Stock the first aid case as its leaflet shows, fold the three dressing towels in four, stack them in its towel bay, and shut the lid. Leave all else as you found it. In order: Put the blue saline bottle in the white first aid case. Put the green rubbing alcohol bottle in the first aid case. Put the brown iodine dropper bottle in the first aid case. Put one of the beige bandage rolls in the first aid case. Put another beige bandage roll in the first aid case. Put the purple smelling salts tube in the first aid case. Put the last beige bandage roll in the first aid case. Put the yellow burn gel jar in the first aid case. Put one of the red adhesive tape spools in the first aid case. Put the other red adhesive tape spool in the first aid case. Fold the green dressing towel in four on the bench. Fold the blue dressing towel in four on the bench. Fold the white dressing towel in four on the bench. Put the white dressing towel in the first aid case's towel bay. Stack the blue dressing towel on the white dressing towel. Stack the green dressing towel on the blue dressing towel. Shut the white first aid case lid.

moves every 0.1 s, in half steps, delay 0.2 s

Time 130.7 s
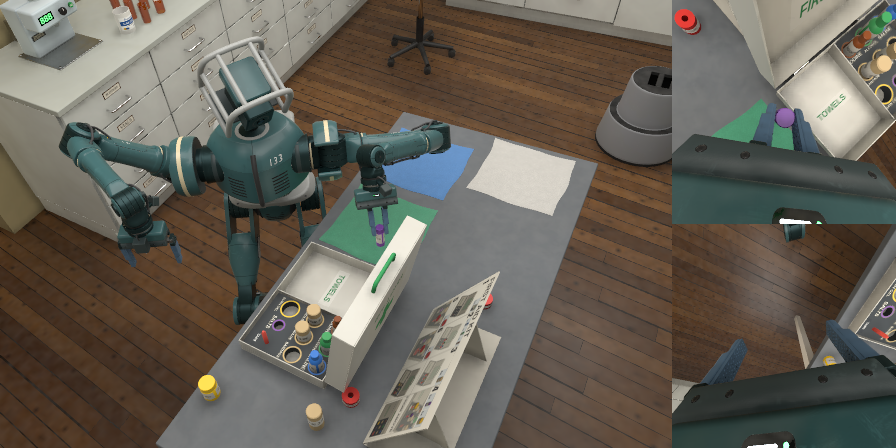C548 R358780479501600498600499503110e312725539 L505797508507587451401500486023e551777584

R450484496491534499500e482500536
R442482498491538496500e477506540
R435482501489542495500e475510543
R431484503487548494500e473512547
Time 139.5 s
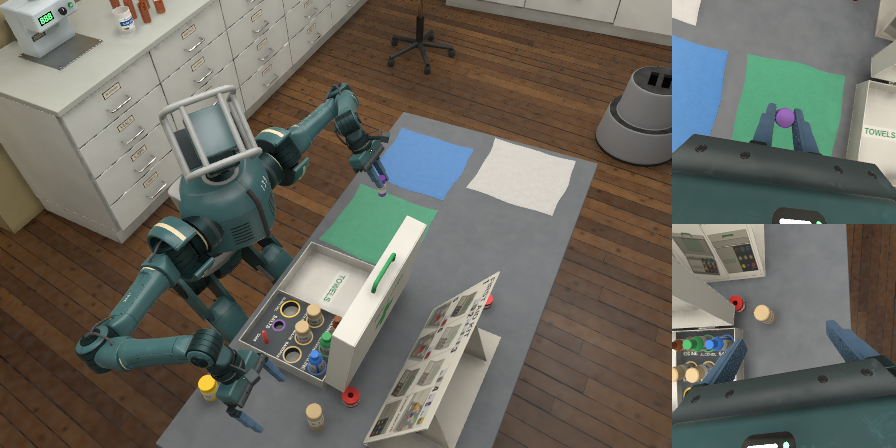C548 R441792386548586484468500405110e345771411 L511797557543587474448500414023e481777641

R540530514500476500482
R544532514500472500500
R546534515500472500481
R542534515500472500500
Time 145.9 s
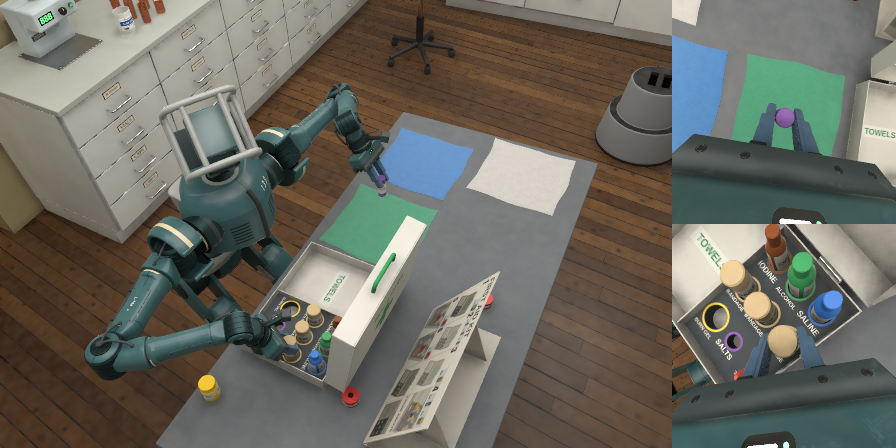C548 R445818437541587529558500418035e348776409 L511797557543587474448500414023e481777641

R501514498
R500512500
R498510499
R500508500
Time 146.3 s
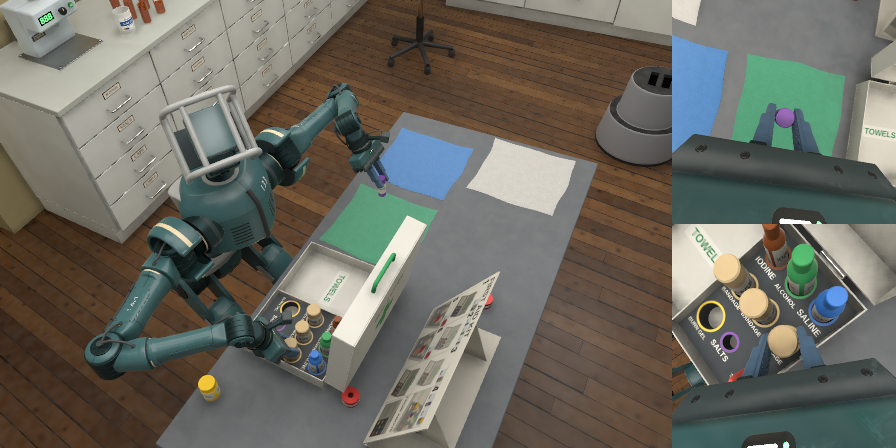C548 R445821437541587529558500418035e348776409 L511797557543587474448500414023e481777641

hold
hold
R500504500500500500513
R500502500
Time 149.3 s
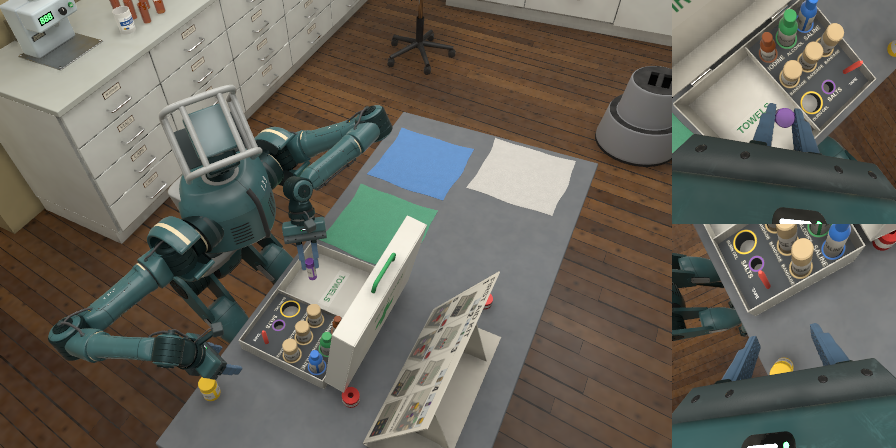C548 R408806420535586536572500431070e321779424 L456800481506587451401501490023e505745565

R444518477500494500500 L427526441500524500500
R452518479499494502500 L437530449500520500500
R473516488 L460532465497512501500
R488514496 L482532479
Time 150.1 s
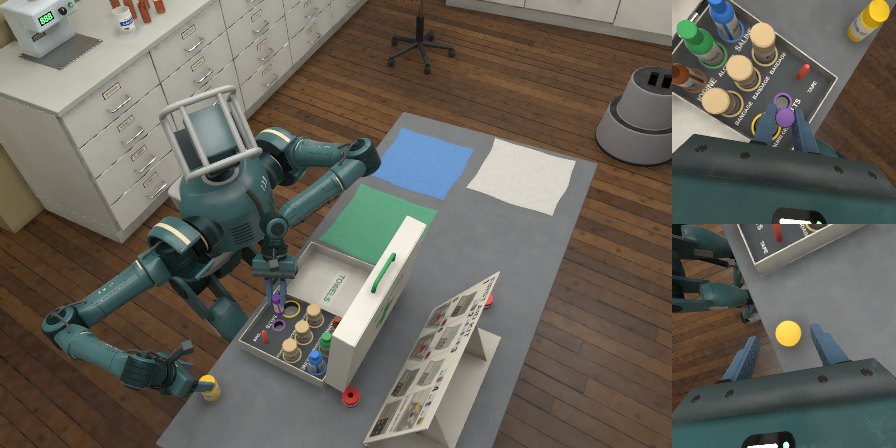C548 R392812414532587538577500436070e312782433 L434813463494586450401500512023e496751536

hold
hold
L500502496
L498504490
L498506486
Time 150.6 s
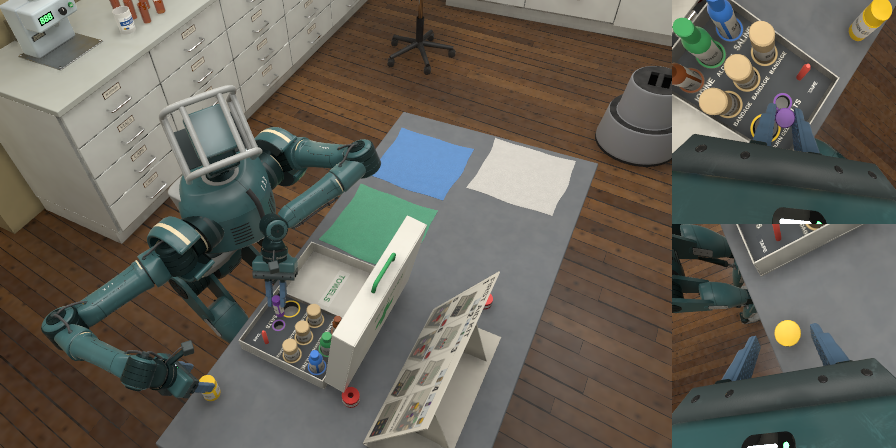C548 R392813414532587538577500436070e312782433 L434813463494586450401500512023e496752536

L498506483
L497506480e488500485
L497504480
L498504486
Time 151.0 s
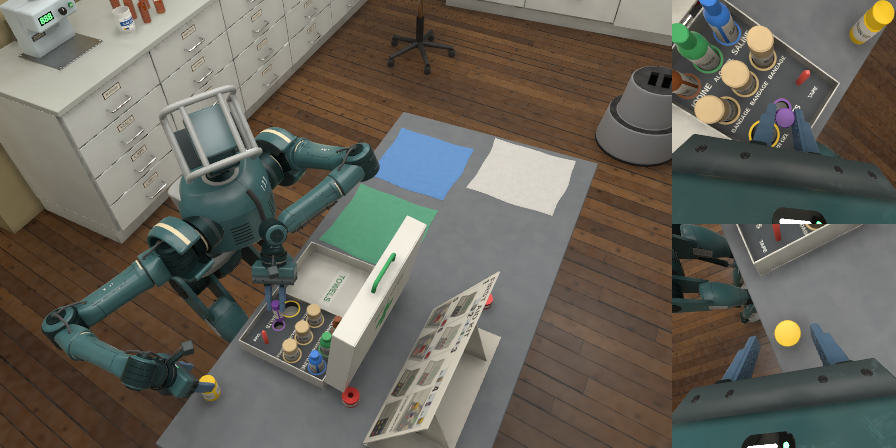C548 R392813414532587538577500436070e312782433 L434815459494587450401500512023e494752533

L499504488
hold
hold
hold
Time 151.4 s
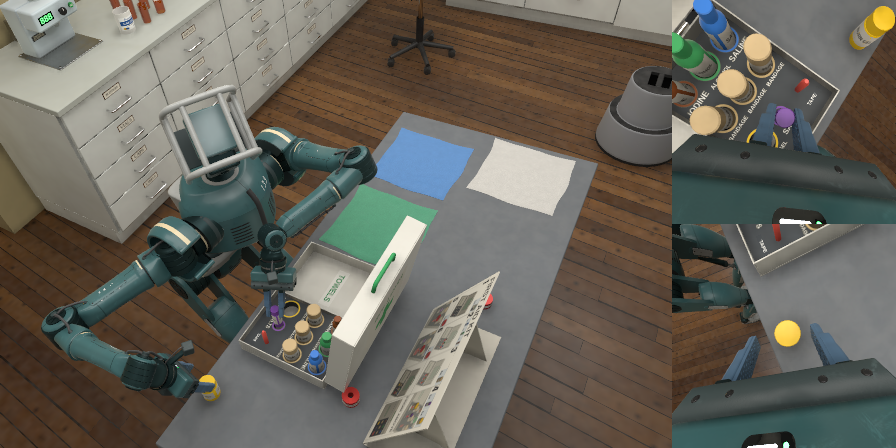C548 R392813414532587538577500436070e312782433 L433815457494587450401500512023e493753532

L500502500
L497506501
L497510501
L500510500
L500512500
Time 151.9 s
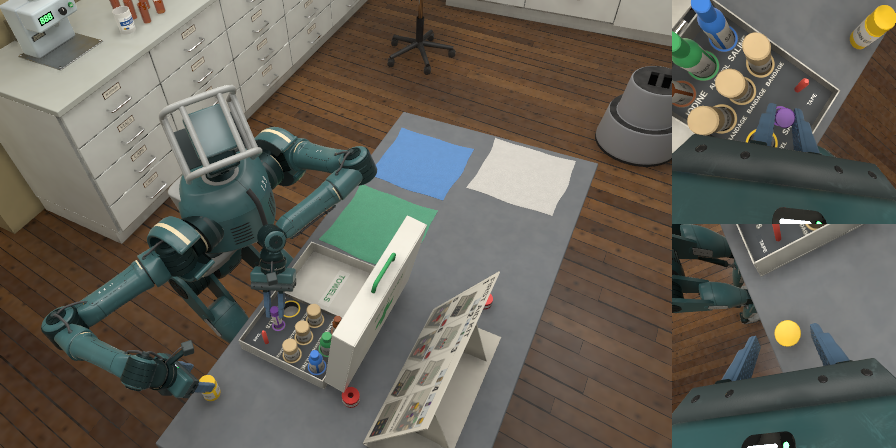C548 R392813414532587538577500436070e312782433 L433817457494586450401500512023e493753531

L500514500
L500514500
L500514500
L500514500
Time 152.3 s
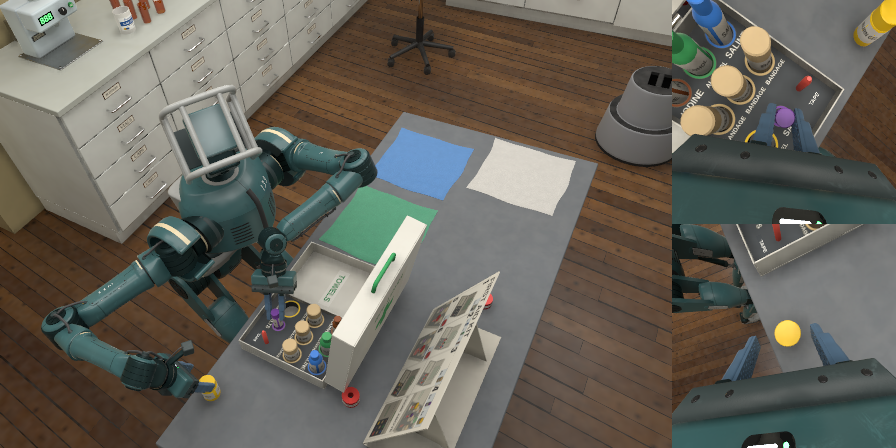C548 R392813414532587538577500436070e312782433 L433819457494586450401500512023e493755531

L500512500
L500508500
L499506502
L499504502
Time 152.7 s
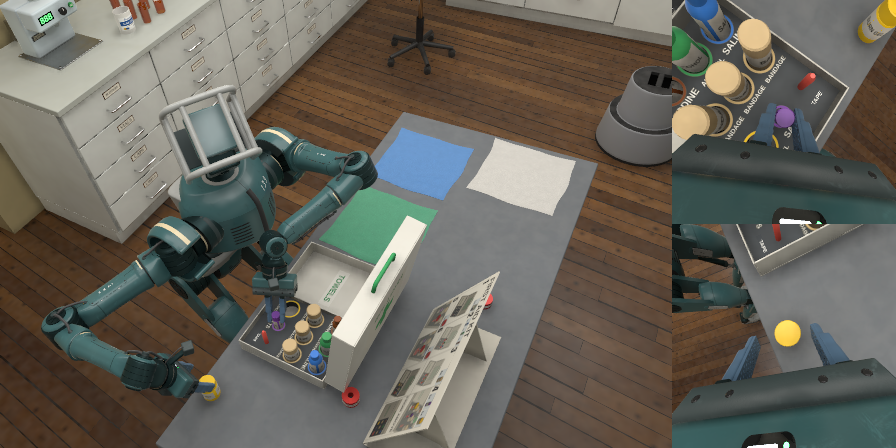C548 R392813414532587538577500436070e312782433 L433822457494587450401500512023e493756530

L500504500
hold
hold
L500502500502500501515
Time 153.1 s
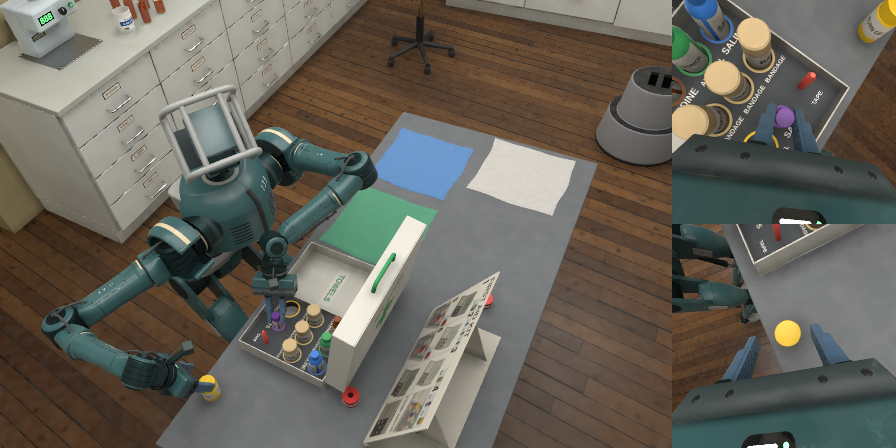C548 R392813414532587538577500436070e312782433 L433822457494586450401500512023e493756530

hold
L500500500
hold
hold
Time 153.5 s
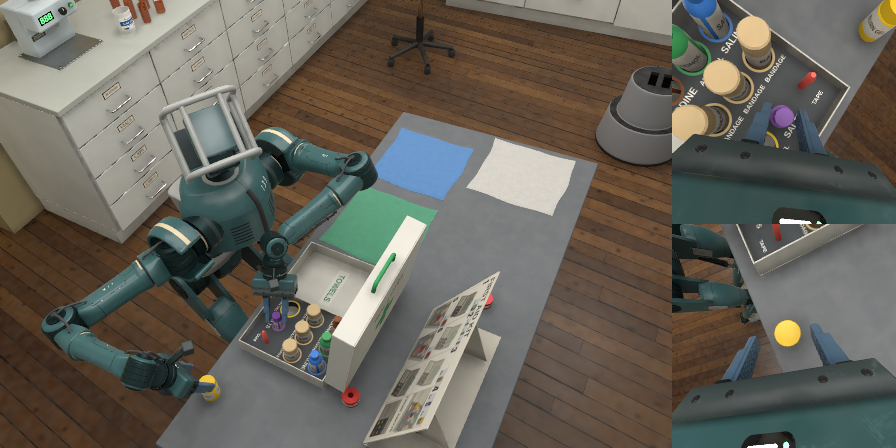C548 R392813414532587538577500436070e312782433 L433822457494587451401500512038e493757530

hold
R504502502 L499484502
R505506503 L500468504
R507512504 L503452508
R507514504 L509440514500500500504
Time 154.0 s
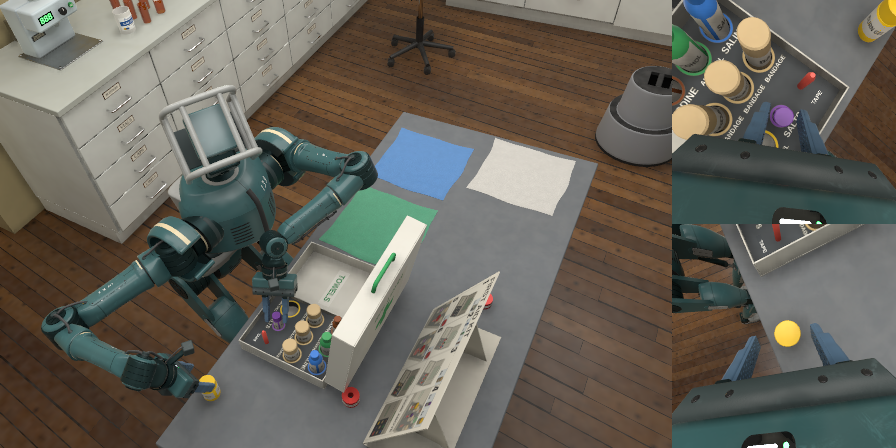C548 R392813414532587538577500436070e312782433 L433821457494587451401500512038e493756531

R507514504 L525440529500494500500e514464541
R505514503 L544448546500486500509e523464559
R502512501 L560460558500482500500e532474573
R501512498 L568472565501482498505e536484582
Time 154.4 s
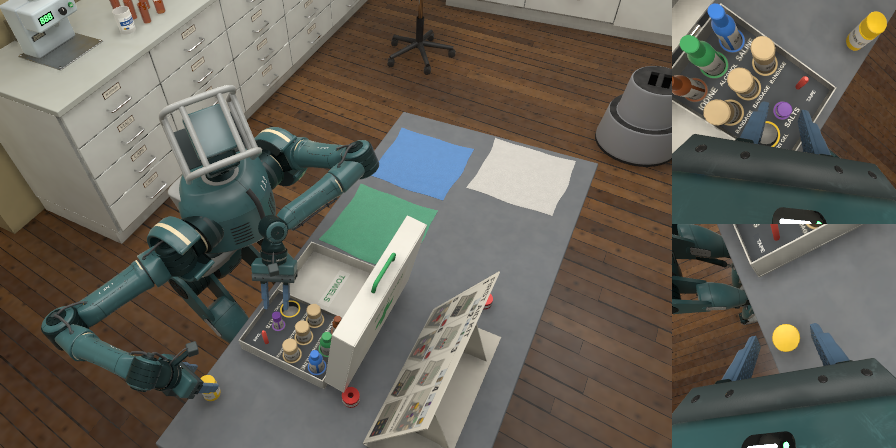C548 R394816415532587538577500436070e313782433 L436809461495587450401500510042e495750536

R500512500 L568478568501482498500e531490584
R500512500 L571478567500480500506e529494592
R500510500 L573482568500480500500e525500594
R500508500 L575484569500480500503e520506596
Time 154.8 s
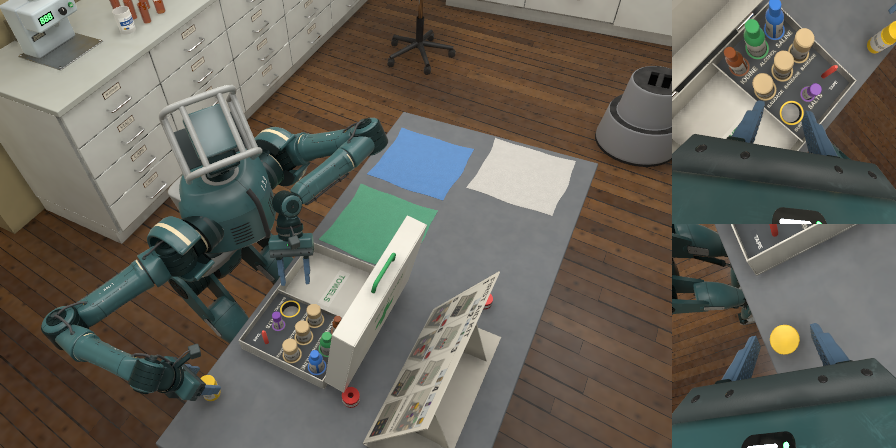C548 R394818415532587538577500436070e312782433 L450801474502586450400500497053e502745554

R500508500e500506500 L576488567502480501500e514510598
R500508500 L577490565503478499500
R500506500 L578494566501478498500
R500506500 L578496566500478500504
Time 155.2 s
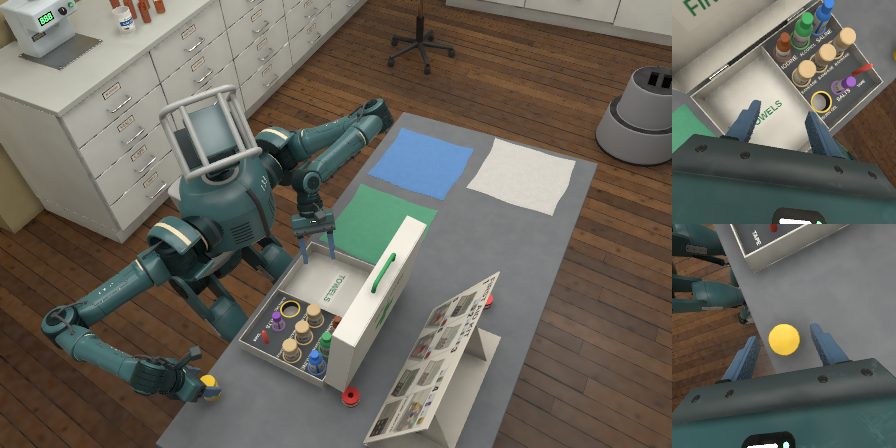C548 R394821415532587538577500436070e312782433 L468797491510586451402500479062e507747581

R500506500 L579500564502478501500
R500506500 L578500561503478499500
R500506500 L577500561501480498500e481528580
R500504500 L571500558500480500504e477526574
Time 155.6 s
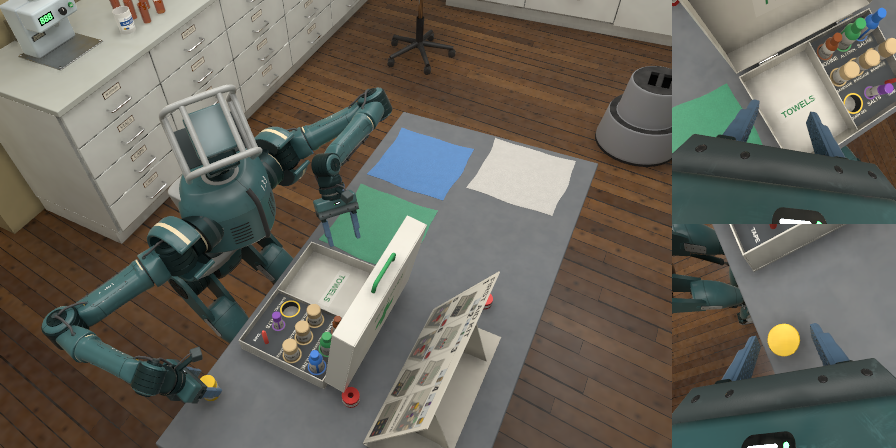C548 R394822415532587538577500436070e312782433 L486797506518587453407500463066e506755602

R500504500 L557500546500484500500
L540500532501488498500
L522502518
hold
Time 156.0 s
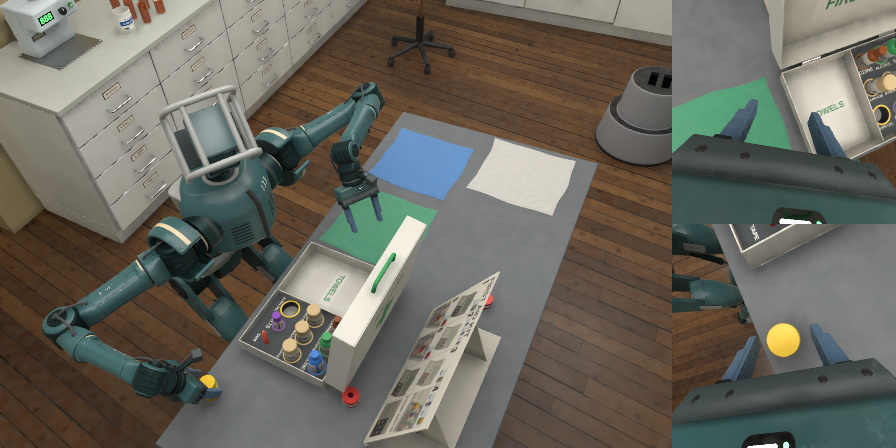C548 R394823415532587538577500436070e312783433 L499796516523586456412499452070e502759613

hold
hold
R500500500500500500460
R500500500500500500460
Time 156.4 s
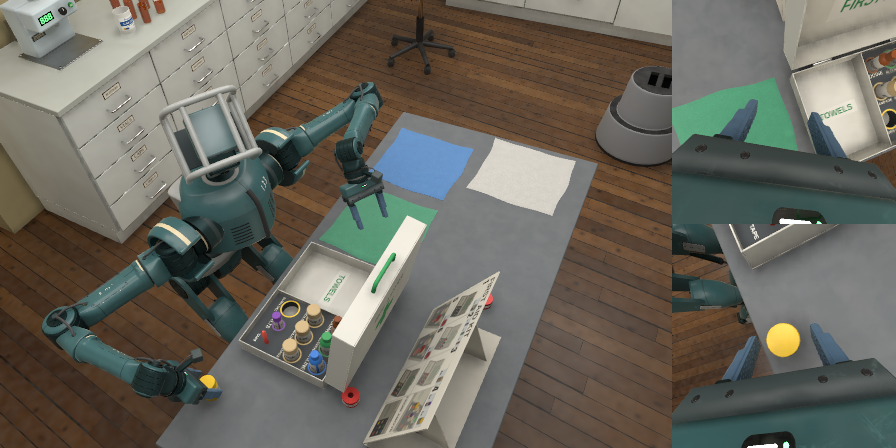C548 R394823415532587538577500436070e312783433 L501797519525587457413500450070e501760615

R500500500500500500460
R500500500500500500460
R500500500500500500460
R500500500500500500490
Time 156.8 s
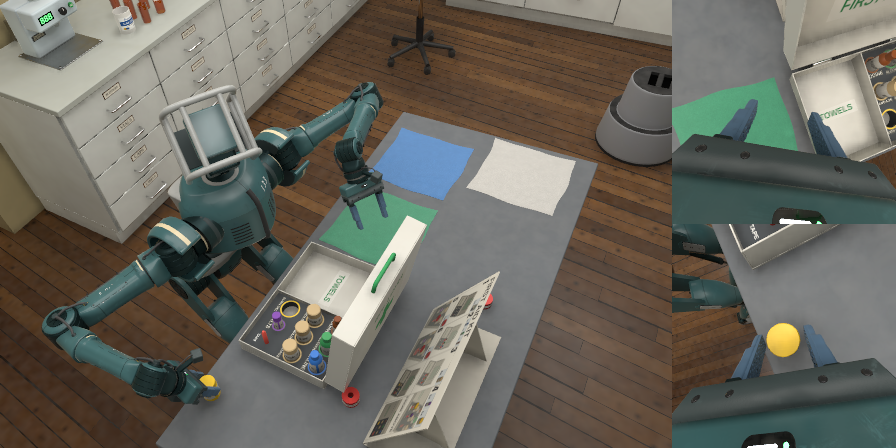C548 R394823415532587538577500436049e312783433 L501797519525587457413500450070e501760615

R500500500500500500490
R500500500500500500490
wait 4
R502484501 L513500500
R503466504 L530500502498498499500
R503448506 L547502504497496501500
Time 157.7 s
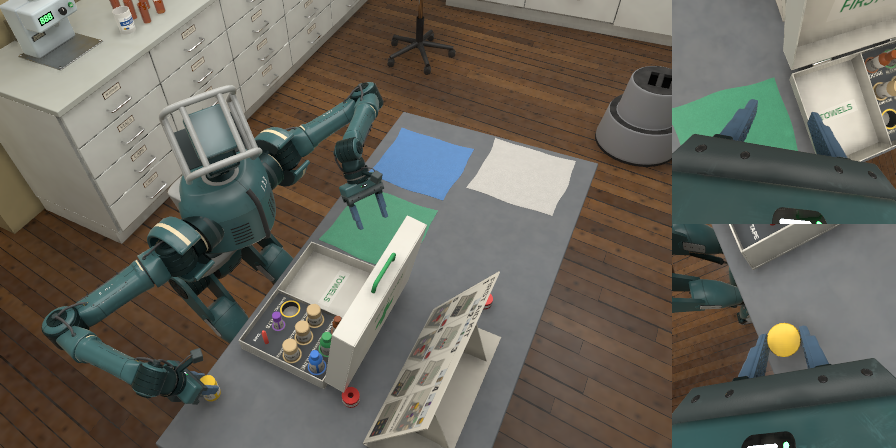C548 R394823415532587538577500436042e312783433 L501797519525587457413500450070e501760615

R507434508 L559504504498494499500
R513430514 L572506500496494498500
R521434525 L582508491496496498500
R538448545503494499500 L584510483495496497500e507502490
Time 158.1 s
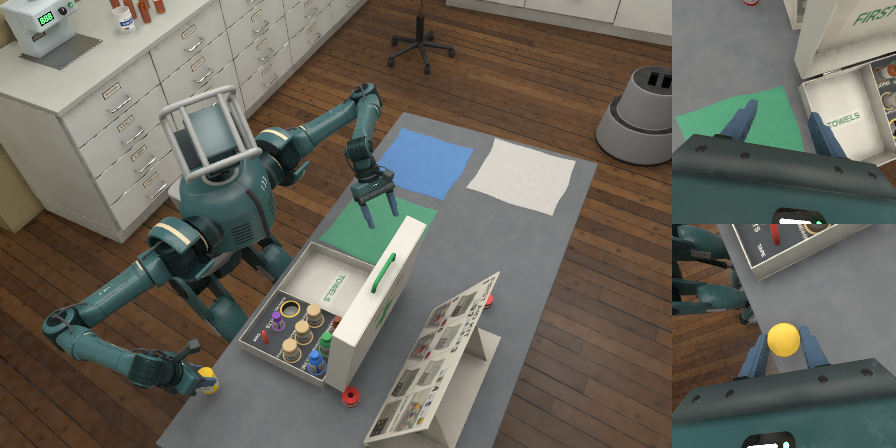C548 R395810416532587538577500436042e314782431 L513797519527586456415500447070e501764617

R553464562503490499500 L581512475494498495500
R564478572500490500500 L579514469496500495500
R567490576500490500500 L575516465495500497500
R567494578501490498500 L572516461495500497500
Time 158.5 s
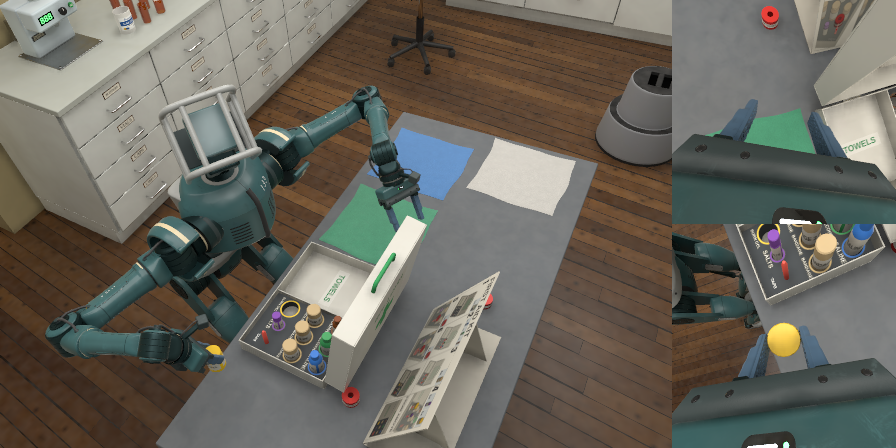C548 R405800427530587540580500439042e321779424 L531800515530584454416500446070e504764613

R566494577501492498500 L567516458496500495500
R566496577501494498500 L565516453494500495500
R566496577 L562518451493502496500e517502450
R565498579e580472468 L556518450495504497500
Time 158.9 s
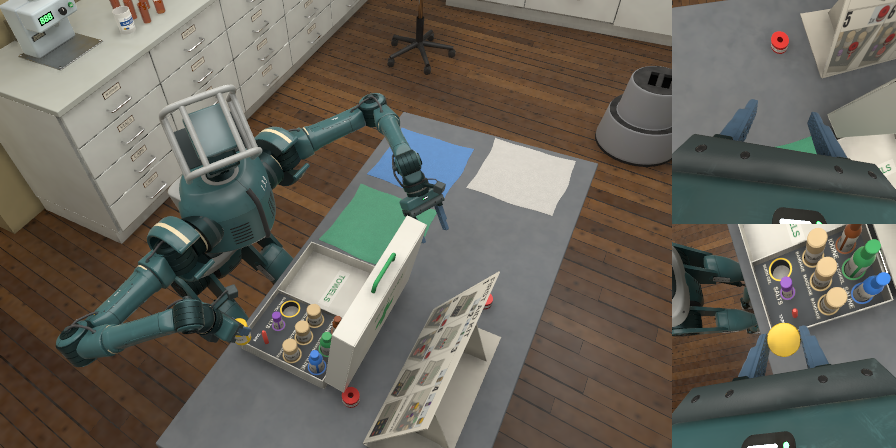C548 R419799445527587541584500445042e335775415 L547804506532581451416500446070e508766603

R562498580503500499500 L550518447495504497500
R562500580 L548520444493504496500
R560506575 L546522443493504496500
R544520555 L541524443495504497500
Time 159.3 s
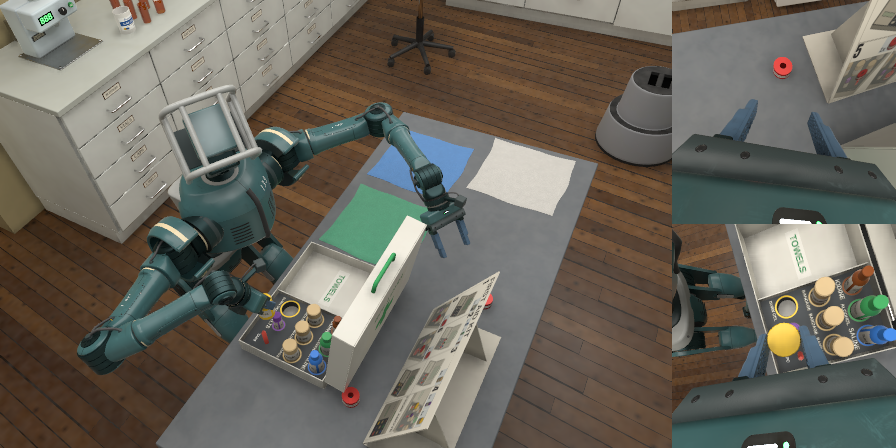C548 R432798462526587542584501446042e354769408 L560808495532579447415500448070e512768591

R526534532 L539526443
R511542513 L533524450
R504544502 L525522457
R501542498 L520522461
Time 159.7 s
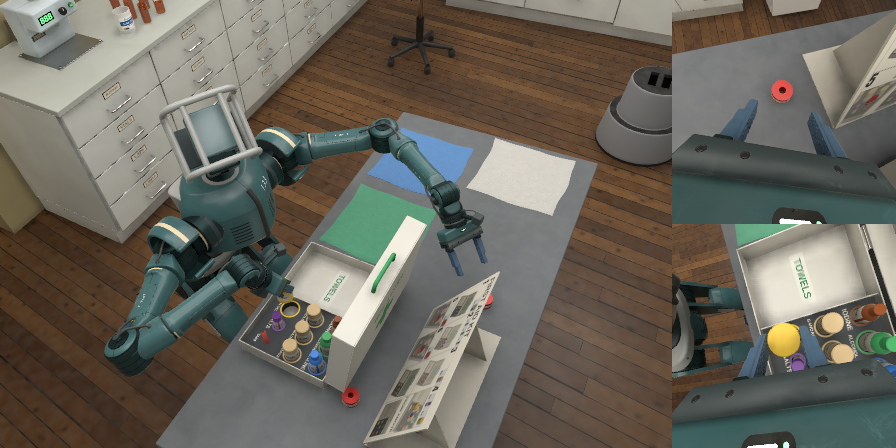C548 R441804473527587542584500446042e365769406 L569814483532577445413500450070e513772577

R500540500e496506500 L519520465
R500532500e497502501 L518518471
R500522500e500508500 L513512480
R498512499 L506506489
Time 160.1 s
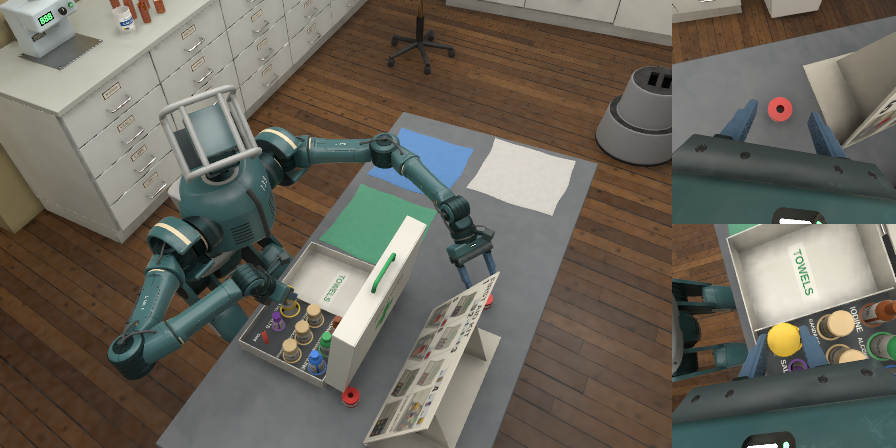C548 R441812473527587542584501446042e364771406 L574818476532577445413500450070e513775568

hold
hold
hold
R501502498
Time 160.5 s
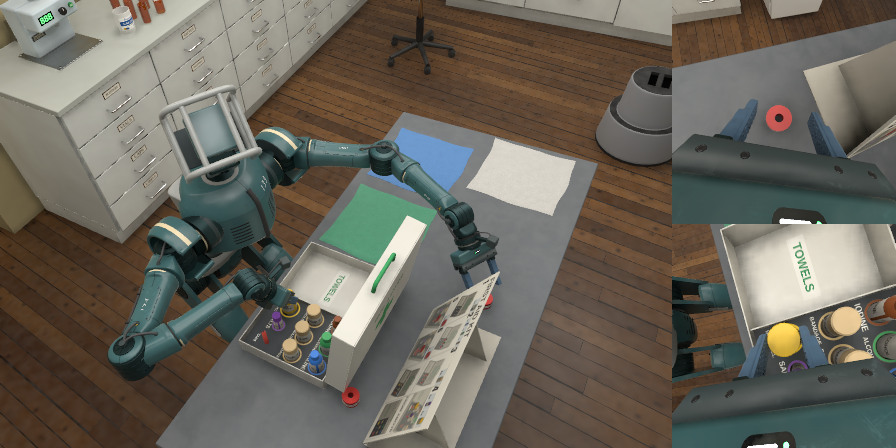C548 R440815473527587542584500446042e364772406 L575820473532577444413500450070e512776564

R501504498
R501508498
R500512500
R500514500
R500514500
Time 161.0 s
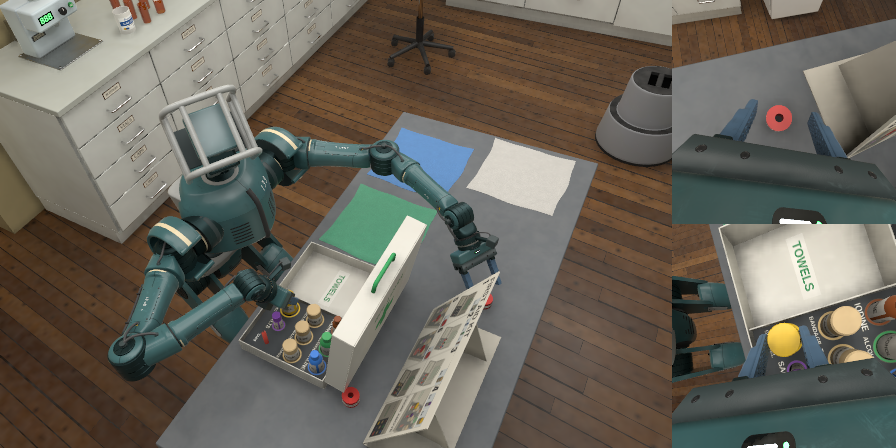C548 R441816473527587542584500446042e364772406 L575820473532577444414500450070e512776564

R500514500
R500512500
R500512500
R500512500
